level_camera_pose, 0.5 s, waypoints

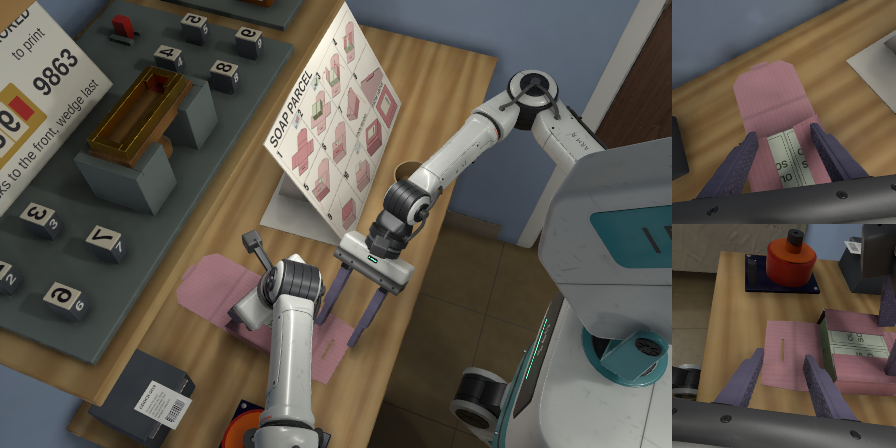R -2 949 396, -44 70 -57, -82 -5 57, 57. L -155 926 443, -36 87 33, 68 1 73, 75. Base. Camera 980, -1 84 55, 100 1 0
R499737349456570443418495557057 L461731361464587533568501573075 B500500500

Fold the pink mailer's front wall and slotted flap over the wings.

R499741349460571442415495552057 L461734360464588532568502573076
